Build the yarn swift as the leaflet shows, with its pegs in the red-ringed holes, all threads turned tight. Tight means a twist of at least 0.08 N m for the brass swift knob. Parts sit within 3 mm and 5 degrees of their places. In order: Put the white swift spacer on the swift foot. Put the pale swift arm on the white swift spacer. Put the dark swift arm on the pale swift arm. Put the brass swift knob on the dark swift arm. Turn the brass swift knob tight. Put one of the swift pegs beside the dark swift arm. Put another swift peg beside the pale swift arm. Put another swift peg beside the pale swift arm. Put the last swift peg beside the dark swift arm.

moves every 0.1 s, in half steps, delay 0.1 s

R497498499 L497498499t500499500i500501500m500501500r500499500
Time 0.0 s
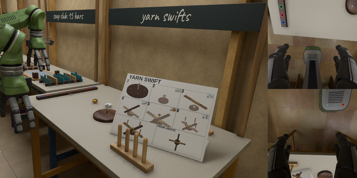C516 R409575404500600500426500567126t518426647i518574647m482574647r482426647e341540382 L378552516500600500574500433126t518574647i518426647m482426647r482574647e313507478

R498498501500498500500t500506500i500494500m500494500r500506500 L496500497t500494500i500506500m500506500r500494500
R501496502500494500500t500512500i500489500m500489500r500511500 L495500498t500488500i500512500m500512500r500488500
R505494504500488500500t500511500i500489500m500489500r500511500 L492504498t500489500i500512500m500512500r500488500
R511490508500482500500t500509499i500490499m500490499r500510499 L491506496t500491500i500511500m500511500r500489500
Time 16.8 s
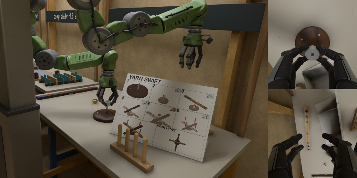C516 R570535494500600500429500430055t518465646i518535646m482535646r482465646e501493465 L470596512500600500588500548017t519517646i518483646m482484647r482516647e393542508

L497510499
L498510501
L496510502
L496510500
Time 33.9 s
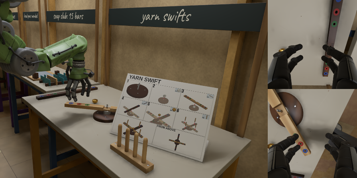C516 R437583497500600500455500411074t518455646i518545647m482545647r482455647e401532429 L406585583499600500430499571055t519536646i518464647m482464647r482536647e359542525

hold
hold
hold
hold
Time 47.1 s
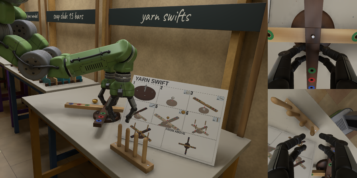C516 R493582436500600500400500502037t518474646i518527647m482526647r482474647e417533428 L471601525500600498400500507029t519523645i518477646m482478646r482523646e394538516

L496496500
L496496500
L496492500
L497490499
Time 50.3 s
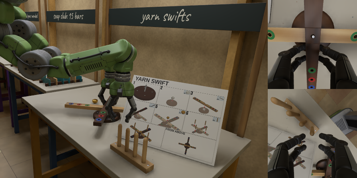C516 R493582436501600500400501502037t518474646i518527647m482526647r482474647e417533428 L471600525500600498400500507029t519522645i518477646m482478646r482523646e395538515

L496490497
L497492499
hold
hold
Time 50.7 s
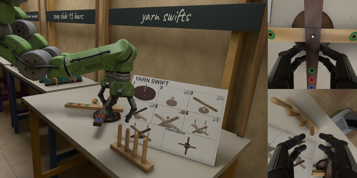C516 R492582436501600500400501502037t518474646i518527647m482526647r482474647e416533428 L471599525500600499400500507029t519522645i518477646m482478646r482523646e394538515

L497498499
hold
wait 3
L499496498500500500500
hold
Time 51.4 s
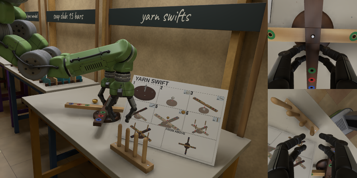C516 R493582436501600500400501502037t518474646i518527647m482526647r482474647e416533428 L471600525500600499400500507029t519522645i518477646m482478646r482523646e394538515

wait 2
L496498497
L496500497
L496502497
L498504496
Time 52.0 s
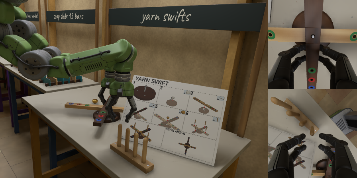C516 R492582436501600500400501502037t518474646i518527647m482526647r482474647e416533428 L471600525500600499400500507029t519522645i518477646m482478646r482523646e395538515

L498508496
L496510497
L496510497
L499498498
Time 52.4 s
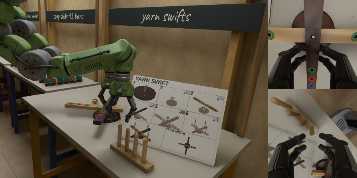C516 R492582436501600500400501502037t518474646i518527647m482526647r482474647e416533428 L471601524500600498400500507029t519522645i518478646m482478646r482523646e395538515

L496496497
hold
hold
hold
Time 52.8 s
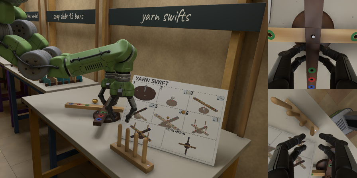C516 R493582436500600499400500502037t518474646i518527647m482526647r482474647e417533428 L472600524500600499400500507029t519523645i518478646m482478646r482523646e395538515

hold
L496498497
L496494497
L496492497
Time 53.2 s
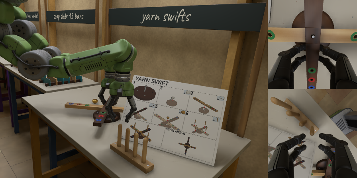C516 R492582436501600500400501502037t518474646i518527647m482526647r482474647e416533428 L471600525500600499400500507029t519522645i518477646m482478646r482523646e395538515

L496490497
hold
L498496496
hold
hold
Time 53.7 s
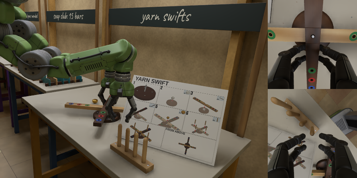C516 R492582436501600500400501502037t518474646i518527647m482526647r482474647e416533428 L471599524500600499400500507029t519523645i518477646m482478646r482523646e395538515

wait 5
L498498496
L498502496
L496504497
L496506497
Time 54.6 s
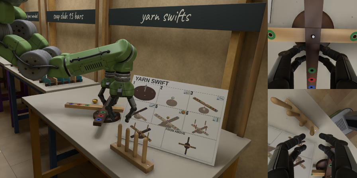C516 R492582436501600500400501502037t518474646i518527647m482526647r482474647e416533428 L471600524500600499400500507029t519522645i518477646m482478646r482523646e395538515

L496506497
hold
L496504497
hold
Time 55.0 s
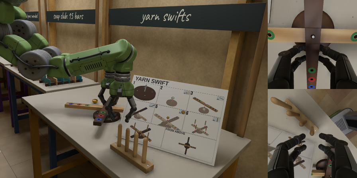C516 R492582436501600500400501502037t518474646i518527647m482526647r482474647e416533428 L471600524500600499400500507029t519522645i518477646m482478646r482523646e395538515

L496504497
L497506499
L496506500
L496506500
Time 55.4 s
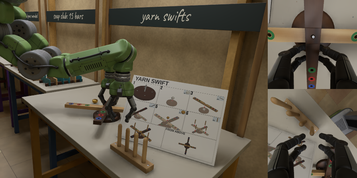C516 R492582436501600500400501502037t518474646i518527647m482526647r482474647e417533428 L471601525500600498400500507029t519522645i518478646m482478646r482523646e395538515

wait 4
L496504502
L496504500
L496502500
hold
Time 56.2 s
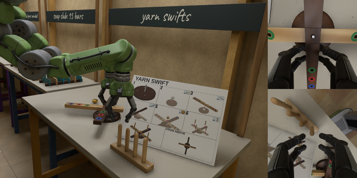C516 R492582436501600500400501502037t518474646i518527647m482526647r482474647e417533428 L471601525500600498400500507029t519522645i518477646m482478646r482523646e395538516

hold
L496504500
L496506500
hold
L496504500
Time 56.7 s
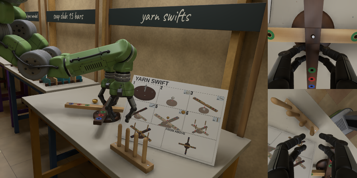C516 R492582436501600500400501502037t518474646i518527647m482526647r482474647e417533428 L471601525500600498400500507029t519522645i518477646m482478646r482523646e395538516

L494502501
hold
L494506501
hold
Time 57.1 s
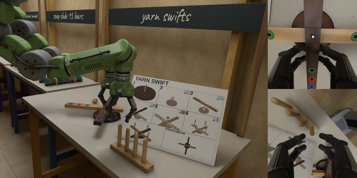C516 R493582436501600500400501502037t518474646i518527647m482526647r482474647e417533428 L471601525500600498400500507029t519522645i518477646m482478646r482523646e395538516

L494506501
hold
L495504503
L496504502
hold
Lt499470486i501542478
L496506502
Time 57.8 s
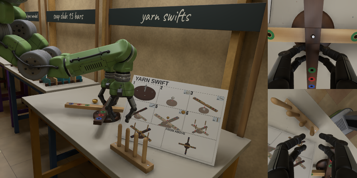C516 R492582436501600500400501502037t518474646i518527647m482526647r482474647e417533428 L471601525500600498400500507029t519522645i518477646m482478646r482523646e395538516

hold
L496504502
L496502502
hold
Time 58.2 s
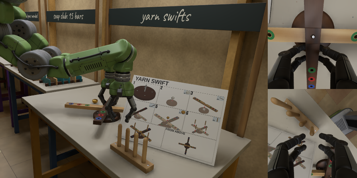C516 R492582436501600500400501502037t518474646i518527647m482526647r482474647e417533428 L471601525500600498400500507029t518522645i518477646m482477646r482523646e395538516

hold
L496504502
L496506502
hold
L498504501
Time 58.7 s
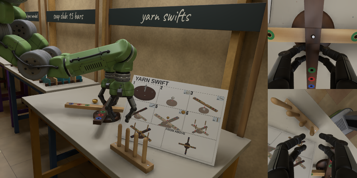C516 R492582436501600500400501502037t518474646i518527647m482526647r482474647e417533428 L471601525500600498400500507029t518522645i518477646m482477646r482523646e395538516

L497502499
L496502500
L496504500
hold
L496506500
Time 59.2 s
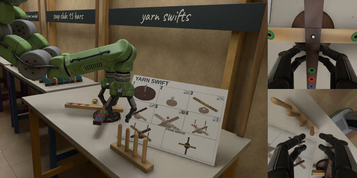C516 R492582436501600500400501502037t518474646i518527647m482526647r482474647e417533428 L471601524500600498400500507029t518522645i518478646m482477646r482523646e395538516

hold
L496504497
L495502498
L494502501
L494506501
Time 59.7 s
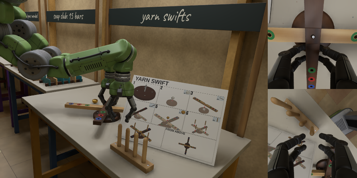C516 R492582436501600500400501502037t518474646i518527647m482526647r482474647e417533428 L471601524500600498400500507029t518522645i518477646m482477646r482523646e395538516

hold
hold
L493506499
L492504498
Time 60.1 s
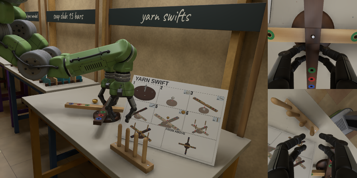C516 R492582436501600500400501502037t518474646i518527647m482526647r482474647e417533428 L471601524500600498400500507029t518522645i518477646m482477646r482523646e395538516

hold
L491502500
L490500498
L493502499
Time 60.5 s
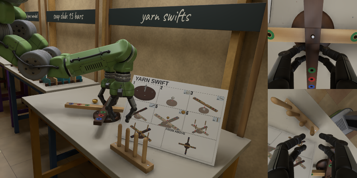C516 R493582436500600500400500502037t518474646i518527647m482526647r482474647e417533428 L471600525500600498400500507029t518522645i518477646m482477646r482522646e394538515

L496504500
L496506500
L496506500
L496506500
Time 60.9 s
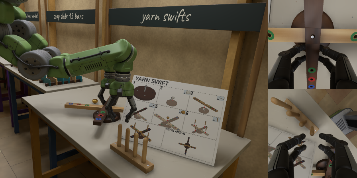C516 R492582436501600500400501502037t518474646i518527647m482526647r482474647e416533428 L471601525500600498400500507029t518522645i518477646m482477646r482522646e394538515

hold
L496502505
hold
L497502504
L498498501
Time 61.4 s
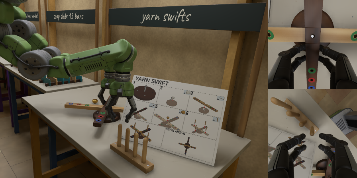C516 R493582436501600500400501502037t518474646i518527647m482526647r482474647e417533428 L471601525500600498400500507029t518522645i518477646m482477646r482522646e394538516

L498498501
L496500502
L496504502497498499500
L498506501
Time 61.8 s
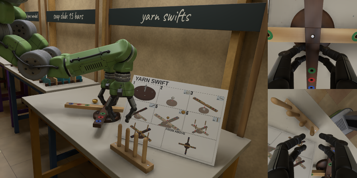C516 R492582436501600500400501502037t518474646i518527647m482526647r482474647e416533428 L471601525500600499400500507029t518522645i518477646m482477646r482522646e394538516

L498506501
L498504501500498500500
L498504501498498501500
L496506500
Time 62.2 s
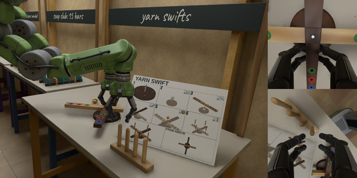C516 R493582436501600500400501502037t518474646i518527647m482526647r482474647e417533428 L471603525500600498400500506029t518522645i518477646m482477646r482522646e395538516

L496506500498500501500
L496508502496500500500
L496508502493500499500
L495506503493498499500
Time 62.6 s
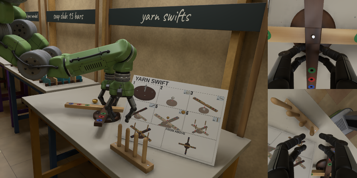C516 R492582436501600500400501502037t518474646i518527647m482526647r482474647e417533428 L471603525500600495400500505029t518522645i518477646m482477646r482522646e395538516

L495506503493498499500
L496504500491500500500
L496504500492502502500
L496504500492502502500
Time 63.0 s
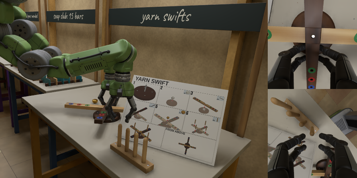C516 R492582436501600500400501502037t518474646i518527647m482526647r482474647e417533428 L471604525500599489400501505029t518522645i518477646m482477646r482522646e395538518

L496504500494500501500
Lt501470485i499542477m499541478r499459478
L495506498498498501500
L498498501500500500500
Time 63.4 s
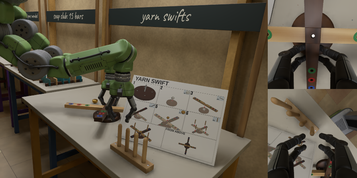C516 R492582436501600500400501502037t518474646i518527647m482526647r482474647e417533428 L471604525499599485400500505029t518522645i518477646m482477646r482523646e396537519

hold
hold
hold
hold
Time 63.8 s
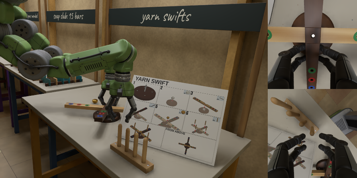C516 R492582436501600500400501502037t518474646i518527647m482526647r482474647e417533428 L471604525499599485400500506029t519522645i518477646m482477646r482523646e396537519

hold
L497498499502500499500
L497496499504500500500
L497494499509500500500
L497494499511500499500
L497494499511500499500
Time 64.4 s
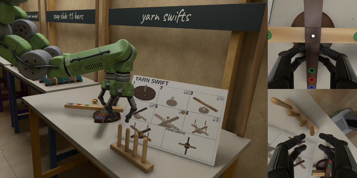C516 R493582436501600500400501502037t518474646i518527647m482526647r482474647e417533428 L471603525500599489400500506029t519522645i518477646m482477646r482523646e395538518

L497494499511500499500
L497496499509500500500
L497498499506500499500
L497498499
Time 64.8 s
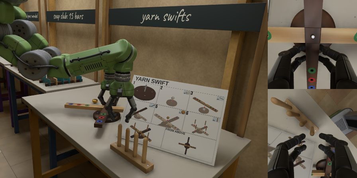C516 R492582436501600500400501502037t518474646i518527647m482526647r482474647e417533428 L471603525500600497400500506029t519522645i518477646m482477646r482523646e394538516

hold
hold
hold
hold
R498512501 Lt500481493i500528489m500527490r500473490
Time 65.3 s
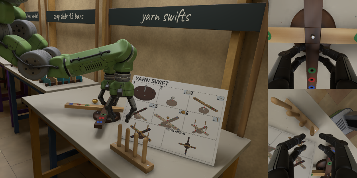C516 R493582436501600500400501502037t518474646i518527647m482526647r482474647e417533428 L471603525501600499400501506029t519522645i518477646m482477646r482523646e394538515

R499526503 Lt500497499i500505499m500505499r500495499
R499536503 Lt500501500i500499500m500499500r500501500
R496538502 L498496501t500501500i500499500m500499500r500501500
R496534502 L496486500t500501500i500499500m500499500r500501500
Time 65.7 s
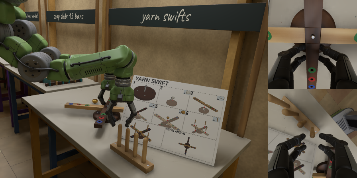C516 R493589436500600500400500502037t518474646i518527647m482526647r482474647e416536428 L471603525501600498400501506034t519525646i518475647m482475646r482525646e394538515

R498524501 L496474500t500502500i500498500m500498500r500501500
R498512501 L496464502t500507500i500493500m500493500r500506500
R496506500 L493458508r500508500
R497500499500500500500 L479462525501498502500t499504501r500506500
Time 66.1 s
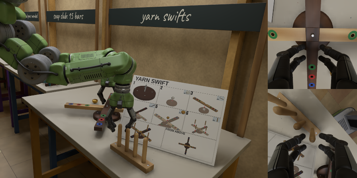C516 R493593436500600500400500502037t518474646i518527647m482526647r482474647e416537428 L471597525501600498400501506042t519529646i518471647m482471647r482528646e394538515

L463472545501496502500i500498500m500498500r500502500
L447488567
L436504580501498502500
L433520588503498501500t500501500
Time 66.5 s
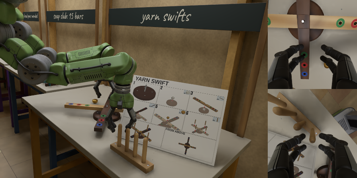C516 R493593436500600500400500502037t518474646i518527647m482526647r482474647e416537428 L462592536500600499400501504047t518531647i518468647m482468647r482532646e389540518

L438528588503498501500
L445530584501498502500
L452528580
L461526566503498501500
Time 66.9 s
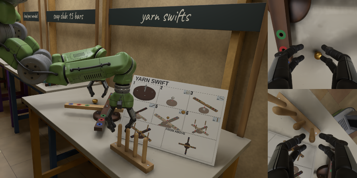C516 R493593436500600500400500502037t518474646i518527647m482526647r482474647e416537428 L450598555500600499400500503048t518532647i518468647m482468647r482532646e380543523

L470524550
L482522530
L490518515
L496510505
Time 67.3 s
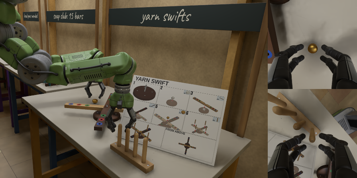C516 R493593436500600500400500502037t518474646i518527647m482526647r482474647e416537428 L445604564500600500400500502048t518532647i518468647m482468647r482532646e377544526

L497504499
L499502498
hold
hold
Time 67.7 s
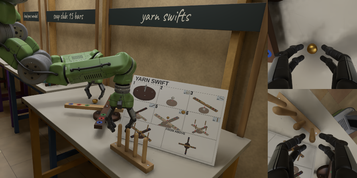C516 R493593436500600500400500502037t518474646i518527647m482526647r482474647e416537428 L444605565500600501400500502048t518532647i518468647m482468647r482532646e377545526

hold
hold
hold
hold
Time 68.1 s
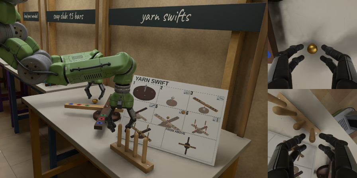C516 R493593436500600500400500502037t518474646i518527647m482526647r482474647e416537428 L445605565500600501400500502048t518532647i518468647m482468647r482532646e377545526

L499498498
hold
hold
hold
